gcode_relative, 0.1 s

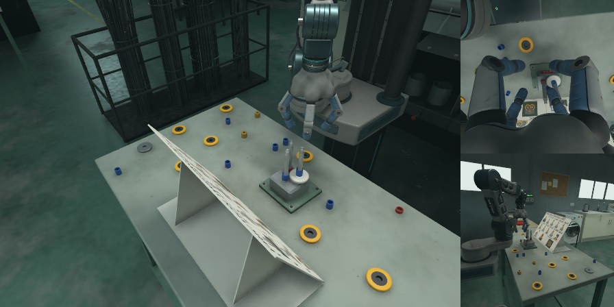R 357 163 1019, 0 1 -100, 76 64 1, 67, tips 0 -43 157, 43 0 157, 0 43 157, -43 0 157. Base. Camera 894 598 1503, -41 -64 -65, -80 59 -6

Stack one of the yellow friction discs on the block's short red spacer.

G91 G1 X-5.3 Y-4.2 Z-11.8 A0.1 B-0.1 C1.1 S67.2
